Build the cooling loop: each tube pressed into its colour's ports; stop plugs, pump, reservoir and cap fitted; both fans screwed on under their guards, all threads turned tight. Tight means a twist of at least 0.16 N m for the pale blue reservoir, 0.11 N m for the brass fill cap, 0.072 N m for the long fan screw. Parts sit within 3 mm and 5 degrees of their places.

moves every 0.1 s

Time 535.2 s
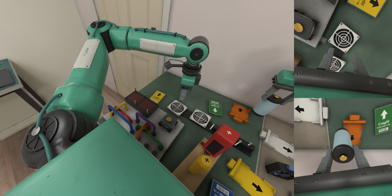C546 R627581326509598516411501546048e641532225 L545592344499600499532501595043e455535371

R443490494498482501500 L529496542501483500500e520500500
R443491495499482501500 L530496542501483500500e524499499
R443491495499482501500 L530497543501483500500e524500499
R443491494499482501500 L529497543501483499500e525503499
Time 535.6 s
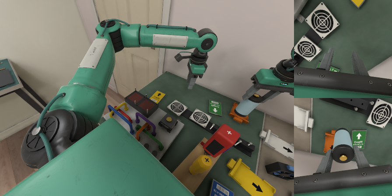C546 R606577324505599516403501524048e638529229 L556591361499600499511501599043e464534370

R443492494500482501500 L528499541501484499500e528503498
R443493494500483501500 L526501536501485500500e527503497
R443492494500483501500 L522504529501488500500e525504497
R443492494500482500500 L514506519501492499500
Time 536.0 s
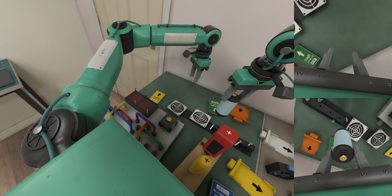C546 R579574321499599517400500495048e634526235 L568593378499600499488501599043e474535369

R443493493500482500500 L507506510501496499500
R443493493501483501500e483494523
R443493494501483501500e482494523 L501500499500499500500
R443495494501482501500e480497525
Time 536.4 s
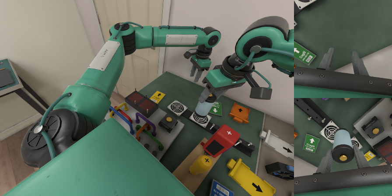C546 R557572319495598517404500473048e626523245 L569594380499600499485501599043e476536369

R444497494501482501500e478499526
R445499494502483501500 L500499499
R446501494502484501500
R456508494501486500500
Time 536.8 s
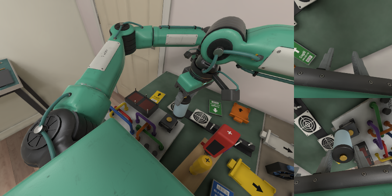C546 R531572317490598516415500447048e616522256 L569594380500600499485501599043e477536369

R469515496501490500500
R484517497501495501500
R495513498
R500506498
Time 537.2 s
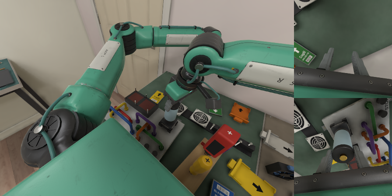C546 R525578316488598516419500441048e612525261 L569594380499600499485501599043e477536369

hold
hold
R501499499
hold
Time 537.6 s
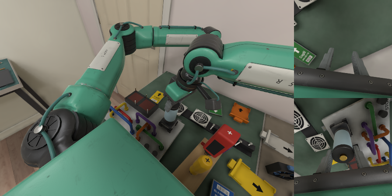C546 R525579316488598516419500441048e613526261 L569594380500600499485501599043e477536369

hold
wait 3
R501500499
R501501499
R500502499
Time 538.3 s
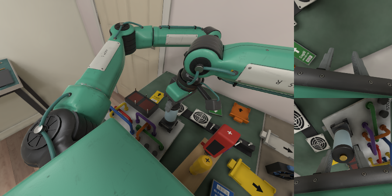C546 R526580316488598516419500441048e613526261 L569594380500600499485501599043e477536369

R500503499
R500504498
R500504498
R500499499
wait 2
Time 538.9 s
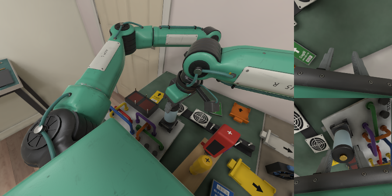C546 R525581316488598516419500441048e613527261 L569594380500600499485501599043e477536369

hold
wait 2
R501499499500508500500
R501499499500515500500
R501499499500518500500
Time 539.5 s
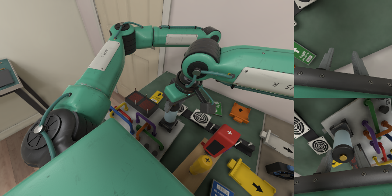C546 R526581316490598518412500453048e612525261 L569594380500600499485501599043e477536369

R501499499500519500500
R501499499500520500500
R501499499500519500500
R501499499500519500500
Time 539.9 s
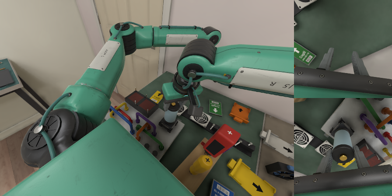C546 R526581316496598520402500479048e610522262 L569594380500600499485501599043e477536369

R501499499500519500500
R501499499500519500500
R501499499500519500500e492489500
R501499499500519500500
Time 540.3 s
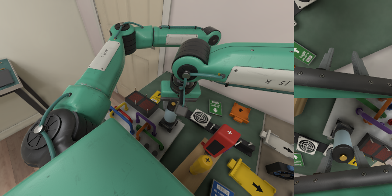C546 R526581316501598520400500507048e607517262 L569594380499600499485501599043e477536369

R501499499500519500500
R501499499500519500500
R501499499500519500500
R501499499500519500500
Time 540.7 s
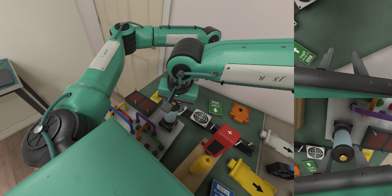C546 R526581316507598519406500534048e604514262 L569594380500600499485501599043e477536369

R501499499500518500510
R501499499500512500500
hold
hold
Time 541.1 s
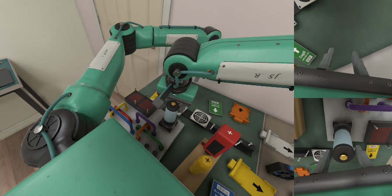C546 R526581316509598517412500547058e601512263 L569594380499600499485501599043e477536369

hold
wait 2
R500498498497500501500
R500497498494500503500
R500498499492500505500
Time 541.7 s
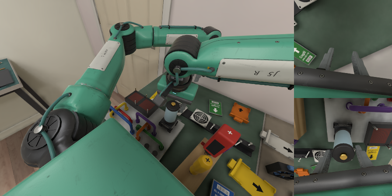C546 R526581316508599514412500547058e602513263 L569594380500600499485501599043e477536369

R500499499492500505500
R500500498492500505500
R499501498493500504500
R500501498496500503500
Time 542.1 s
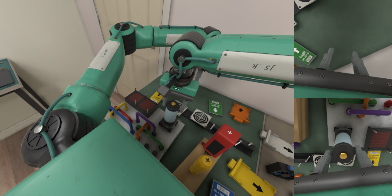C546 R526581316500600501412500547058e603518265 L569594380500600499485501599043e477536369

R500500499
R500499499500500500500
hold
hold
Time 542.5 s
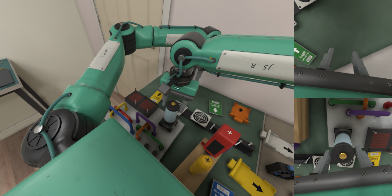C546 R526581316499600500412499547058e603519265 L569594380500600499485501599043e477536369

hold
R500499498500492500496
R500499498500483500500
R500500499500476500500e502507502
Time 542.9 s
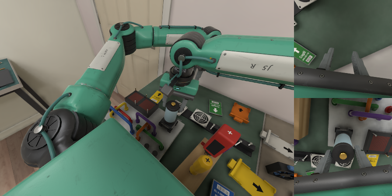C546 R526581316499600500407500536054e604520265 L569594380500600499485501599043e477536369

R500500499500472500500
R500499498500473500500
R500499498501481500492
R500499499501502500500
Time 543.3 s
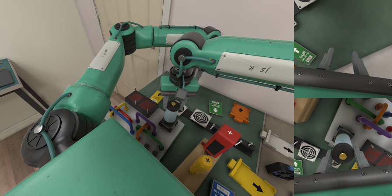C546 R526581316499600500400499501049e605523266 L569594380500600499485501599043e477536369

R501500499500524500500
R501500499500541500500e496487497
R501500499500551500497
R501500499500556500500
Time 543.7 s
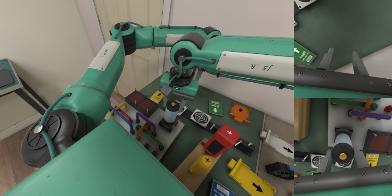C546 R526581316499600500413499550049e603518265 L569594380500600499485501599043e477536369

R501500499500557500500e493481494
R501500498500557500500
R501500498500557499500
R501500498500557499500e489478493
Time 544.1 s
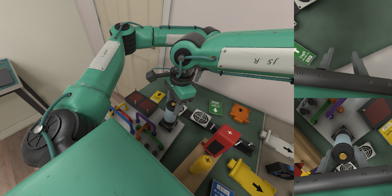C546 R526581316499600500478500598049e600510262 L569594380499600499485501599043e477536369

R501500498500556499500
R501500498500556500500
R501500498500557500500e485477492
R501499498499557500500
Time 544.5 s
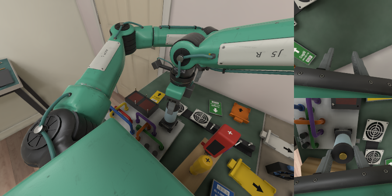C546 R526581316499600501557500582049e595500258 L569594380499600499485501599043e477536369

R501499498499556499500
R501499498499556499500e478477492
R501499498500556499500
R500499498500556499500
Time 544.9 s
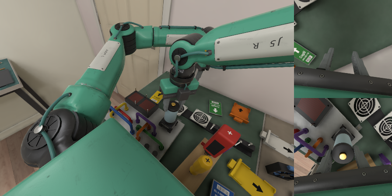C546 R526582316499600500599501514049e586490254 L569594380500600499485501599043e477536369

R501499498500556499500e472479491
R500499498500556499500
R500499498500556499500
R501499498500556499500
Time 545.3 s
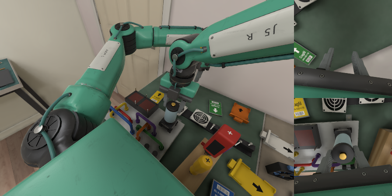C546 R526582316499600500583501445049e575481250 L569594380499600499485501599043e477536369

R501499498499556499500e474489494
R501499498499556499500e487496499
R501499498499554499500e496500502
R501499498499546499500e500502503
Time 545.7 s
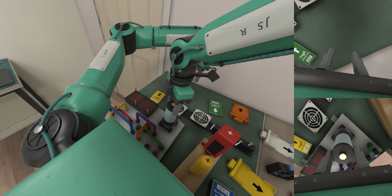C546 R526582316498600501516501401049e568478248 L569594380500600499485501599043e477536369

R501499498499536499500e500503503
R501499498499520499500
R501499498499507499500
hold
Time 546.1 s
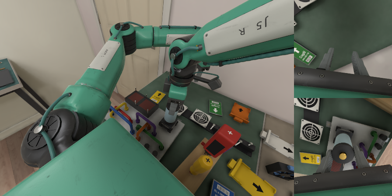C546 R526582316499600501472501404049e568478247 L569594380500600499485501599043e477536369

hold
R501499498499487500506
R501499498499472500500
R500499498500459500500
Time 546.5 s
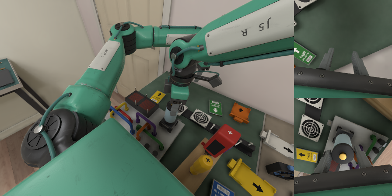C546 R526582316499600500491500400055e571479249 L569594380500600499485501599043e477536369

R500500498500452500500
R500499498500448500500
R500499499500447500500
R500499499500447500500
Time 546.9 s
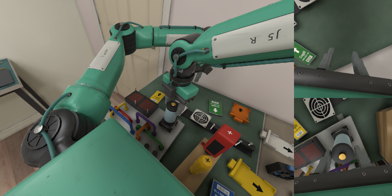C546 R526582316499600500561500421055e583487253 L569594380500600499485501599043e477536369

R500500499500448500500
R500499499501448500500
R500499499501447500500
R500500498500447500500
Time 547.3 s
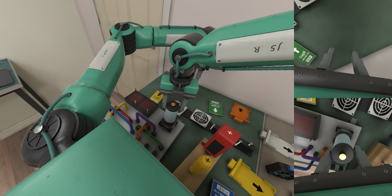C546 R526582316500600500599500486055e592497257 L569594380500600499485501599043e477536369

R500500499500447500500
R500499499500448500500e514522508
R500499499500448500500
R500499499500447500500
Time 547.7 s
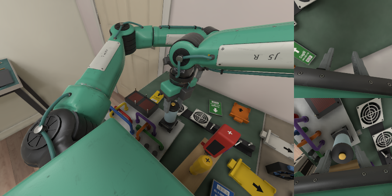C546 R526582316500600500586500552055e598506261 L569594380500600499485501599043e477536369

R500500499500447501500e511521507
R500500499500447501500
R500499498500447500500
R500499499500447500500
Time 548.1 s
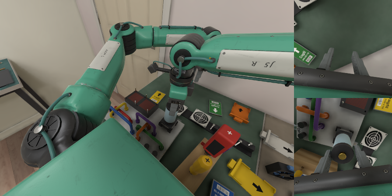C546 R526582316499600500514500599055e602515264 L569594380500600499485501599043e477536369

R500499499500448500500
R500500499500448500500
R500499498501449500500e504515504
R500499499501456500500
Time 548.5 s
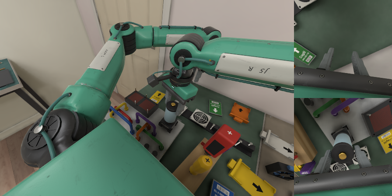C546 R526582316499600500442500581055e604523266 L569594380500600499485501599043e477536369

R500499498500468500492
R500500499500494500500
R500499498500519500500
R500499498500539500500
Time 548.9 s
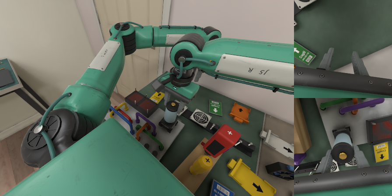C546 R526582316499600500431499573049e605524266 L569594380500600499485501599043e477536369

R500500498500549500497
R500500498500553500500e495482495
R500499498500554500500
R500500498500554500500
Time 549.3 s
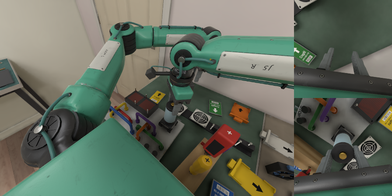C546 R526582316499600500500500600049e603517264 L569594380500600499485501599043e477536369

R500500499500554500500
R500499499500554500500e490480495
R500499499499554500500
R500499499500553500500
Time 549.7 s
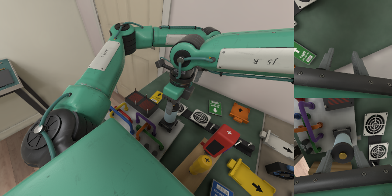C546 R526582316499600500564500577049e600509262 L569594380499600499485501599043e477536369

R500499499500553499500
R500499500500554499500e485478493
R500499500500554500500
R500499500500554499500
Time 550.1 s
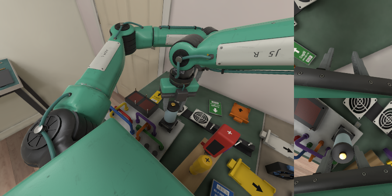C546 R526582316499600500600501499049e594500259 L569594380500600499485501599043e477536369

R501499500500554499500e480477492
R501499500500554499500
R501499500500553499500
R501499499500553499500
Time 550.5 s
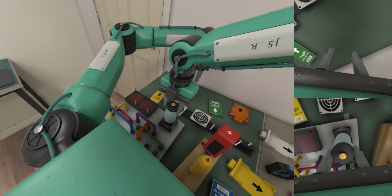C546 R525582316498600500570501428049e586490255 L569594380500600499485501599043e477536369

R502499499500554499500
R502499499500554498500
R502499499499554498500
R502499499499554499500
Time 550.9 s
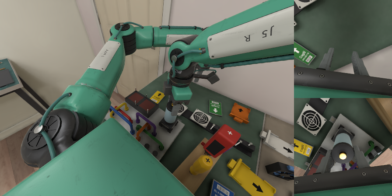C546 R525582316499600500497500400049e574482250 L569594380500600499485501599043e477536369

R502499499500552499500
R502499498500544499500
R502499498499534499500
R501499498500519500500
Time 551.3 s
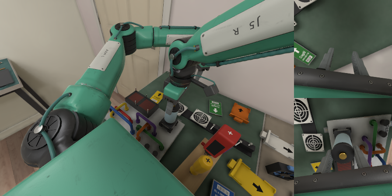C546 R526582316499600500437500422049e563476247 L570594380500600499485501599043e477536369

R501499498500507500500
hold
hold
R500499499500500500500
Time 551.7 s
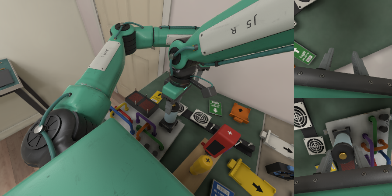C546 R526582316499600501432500427049e562476246 L570594380500600499485501599043e477536369

hold
hold
hold
R500499499500500500500
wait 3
R500499499500497500506
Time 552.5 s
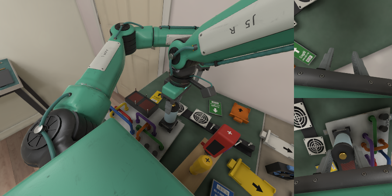C546 R525582316499600500432500427049e561476246 L569594380500600499485501599043e477536369

R501499498500485499500
R501499498500473499500
R501499497500461500500
R501499498500452500500
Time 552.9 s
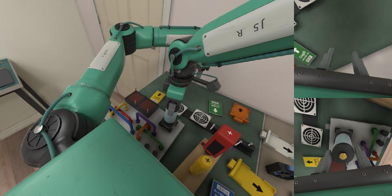C546 R526582316500600500471500404055e568478248 L569594380500600499485501599043e477536369

R501500498500448500500
R500500498500448500500
R499499498500448500500
R499499499500447500500
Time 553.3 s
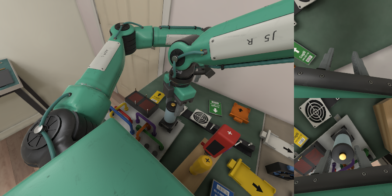C546 R526582316500600500546500411055e580486252 L569594380500600499485501599043e477536369

R500499499500447500500
R501500498500448500500
R501499498500448500500
R500499498500448501500
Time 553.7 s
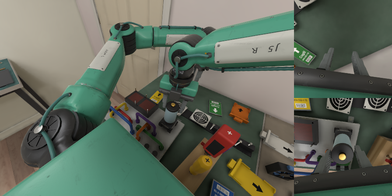C546 R526582316500600500595500469055e590495257 L569594380500600499485501599043e477536369

R500499499500447501500
R500500499500447500500e515522508
R500500499501448500500
R499499499501448500500
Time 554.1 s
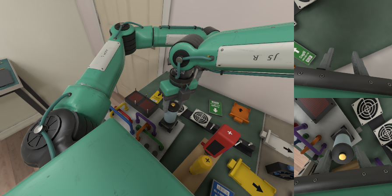C546 R526582316500600500593500536055e597504260 L569594380500600499485501599043e477536369

R500499499500447500500
R501499499500447500500
R501500499500448500500e509520506
R500500498500448500500
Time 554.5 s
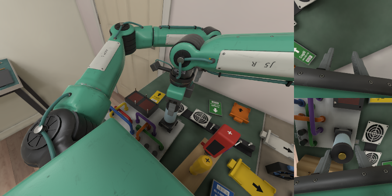C546 R526582316500600500532500595055e602513263 L569594380499600499485501599043e477536369

R499499498500447500500
R500499499500447500500
R500499499500447500500
R500499499500449500500e504516505
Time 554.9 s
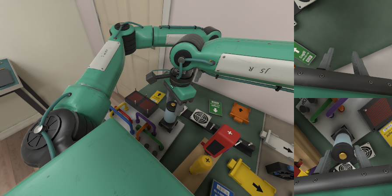C546 R526582316500600500465500594055e604522266 L569594380500600499485501599043e477536369

R500499499500457500500
R500500499500469500492
R500500499500494500500
R500499498500519500500
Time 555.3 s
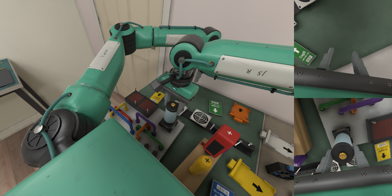C546 R526582316500600500430500571049e605525267 L569594380500600499485501599043e477536369

R500499498500538500500
R500499498500549500500e496483495
R500499498500553500497
R500499498500554500500
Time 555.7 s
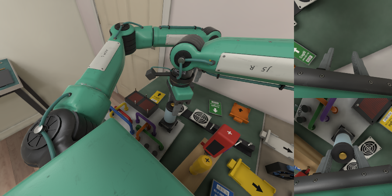C546 R526582316499600500498500600049e604519265 L569594380499600499485501599043e477536369

R500499499500554500500
R500499499500554499500
R499499499500554499500e491480495
R500499499500554500500
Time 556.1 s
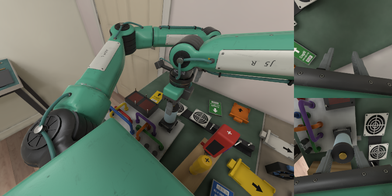C546 R526583316500600500570501572049e601511263 L569595380499600499485501599043e477536369

R500499500500553500500
R500499500500553500500e487479493
R500499500500554500500
R500499500500554499500
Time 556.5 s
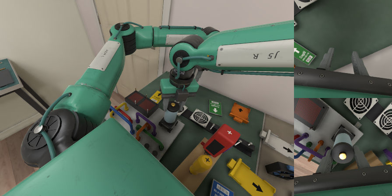C546 R526583316499600499600501501049e596502260 L569594380500600499485501599043e477536369

R500499500500554499500
R501499500501554499500
R501499500501554499500
R501499500500553499500e476477491
